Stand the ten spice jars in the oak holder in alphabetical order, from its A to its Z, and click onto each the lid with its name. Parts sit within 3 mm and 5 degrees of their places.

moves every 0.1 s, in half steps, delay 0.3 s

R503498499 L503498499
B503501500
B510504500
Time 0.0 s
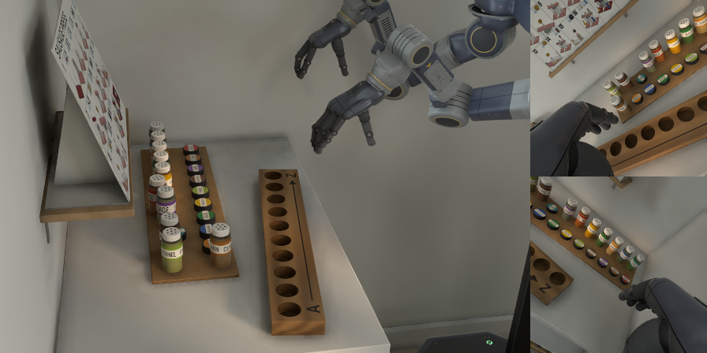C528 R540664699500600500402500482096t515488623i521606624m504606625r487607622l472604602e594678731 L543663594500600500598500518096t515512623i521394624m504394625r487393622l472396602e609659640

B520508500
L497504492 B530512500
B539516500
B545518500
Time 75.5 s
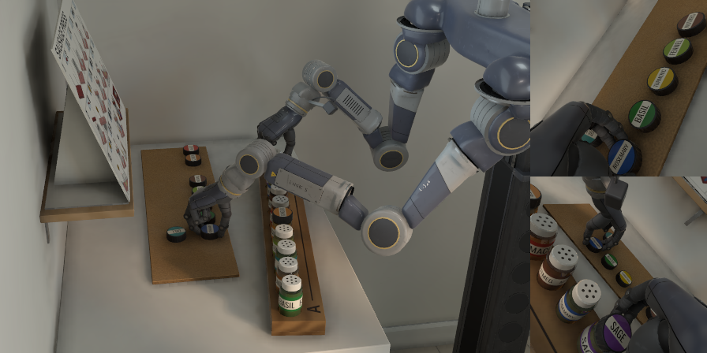C528 R510703647498600500412498453033t513520624i524570625m505566621r490543556l478542551e582707682 L473722601500600500593500463034t515479624i524429625m505430625r490457556l478458551e562691554

R505494498t500497500i499504500m500503500
R503494499t501493500i500508500m500512503r500498504l501498503
R501492498t502495500m501513504r500499504l500499503
R501482498t502498500m501510503r500498507l500499504
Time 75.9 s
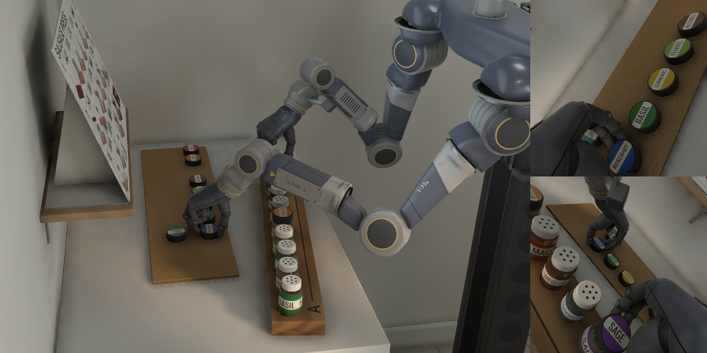C528 R510703647500600500412500453039t513516624i523573625m505568621r490543556l478542551e581706683 L473722601500600500593500463034t515479624i524429625m505430625r490457556l478458551e562691554

R503472499t501501500i501502500m501503501l500499502
R504468500r500500504l501498504
R506472501r500500502l501499504
R505484498m500499501r500500502l501499503
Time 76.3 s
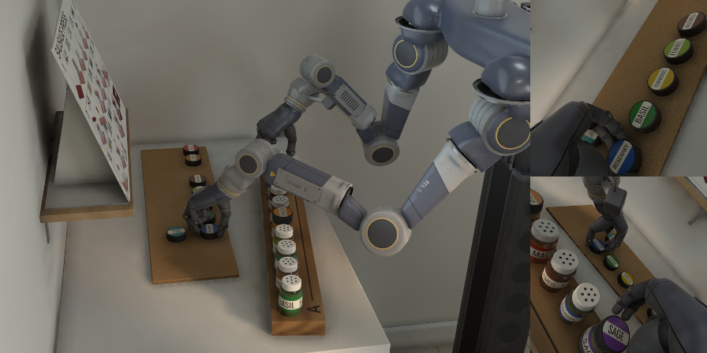C528 R510700647500600500412500453054t514512624i523580625m506581625r490541562l478541555e577705686 L473722601500600500593500463034t515479624i524429625m505430625r490457556l478458551e562691554

R503494499l500500502
Rr500500501
R503500499
Rt501505500i500496500m500496500
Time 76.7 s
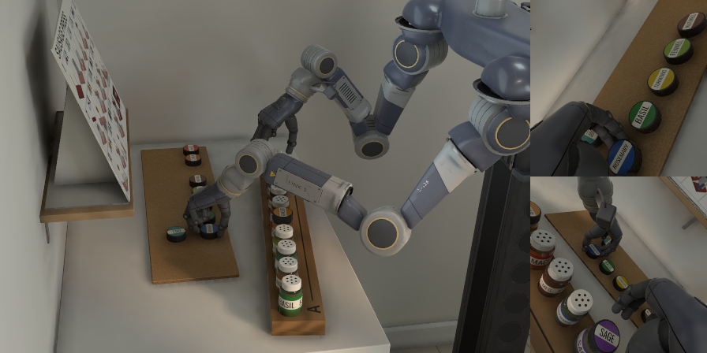C528 R511695647500600500412500453053t514513624i524580625m506580625r490540565l479539559e573703688 L473722601500600500593500463034t515479624i524429625m505430625r490457556l478458551e562691554

Rt501512500i500488500m500488500
R503500499t500512500i500488500m500488500 Lt506460484i496523493r500499500
Rt500511500i500487500m500487500
Rt500510500i500494500m500494500
Rt500505500i500494500m500494500
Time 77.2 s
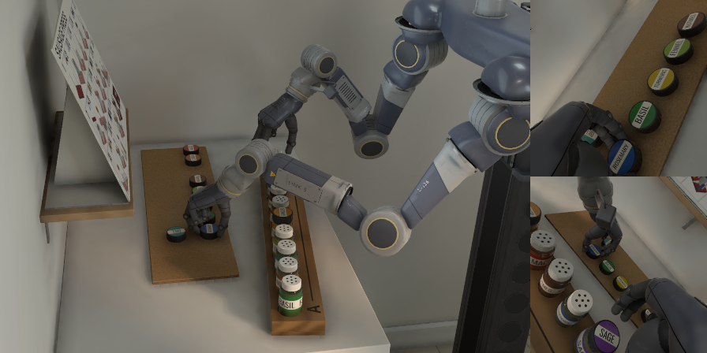C528 R511695647500600500412500453038t515520624i524573626m506572626r490540566l478539560e573703688 L473722601500600500593500463034t515479624i524429625m505430625r490457556l478458551e562691554

Rt500503500
Rt500501499m500497499 Lt502460484
Rt501510497i499494498m500494497r500500498l501500498
Rt500502499i500498499m500499499r500500501l501500500
